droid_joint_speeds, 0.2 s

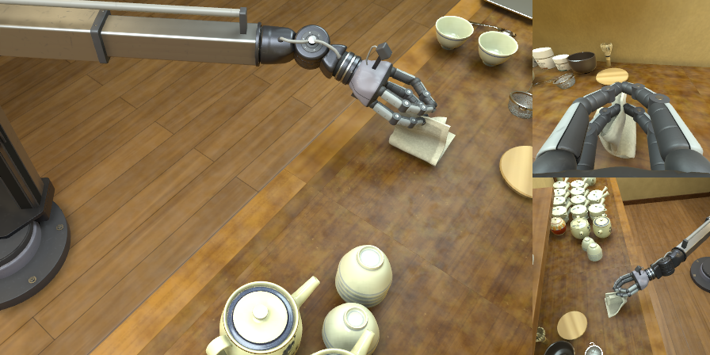R joints -80 277 277 -57 -26 150, 352 1221 102, 52 82 -24, 85 -53 -1, 0, tips 18 -4 147, 18 5 148, -18 9 148, -18 -7 148. Torso joints 692. Camera 1017 854 791, -61 6 -79, 9 100 1

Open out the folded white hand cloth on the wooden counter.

[0.07, -0.043, -0.043, -0.52, -0.19, 0.50, 1.00, 0.000, 0.000, 0.000, 0.000, 0.000, 0.000, 0.000, 0.000, 0.000, 0.000, 0.000, 0.000, 0.000]
